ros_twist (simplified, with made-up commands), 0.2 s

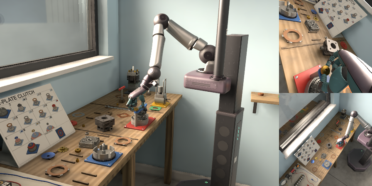R 327 377 105, -2 1 -100, 63 78 0, 12, tips 18 27 106, 17 65 108, 6 45 63, -10 43 56, -22 42 51. Base. Camera -558 1617 618, 55 -79 -26, -82 -57 1

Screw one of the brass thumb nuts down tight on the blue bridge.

twist: {linear: {x: -0.002, y: -0.007, z: -0.006}, angular: {x: -0.03, y: 0.02, z: -2.19}}
gripper: {position: 0.000}
thumb: {thumb_x: 0.000, thumb_y: 0.000, thumb_z: 0.000}
index: {index_x: 0.000, index_y: 0.000, index_z: 0.000}
middle: {middle_x: 0.000, middle_y: 0.000, middle_z: 0.000}
ring: {ring_x: 0.000, ring_y: 0.000, ring_z: 0.000}
little: {little_x: 0.000, little_y: 0.000, little_z: 0.000}
cmd_vel: {linear: {x: 0.000, y: 0.000}, angular: {z: 0.00}}
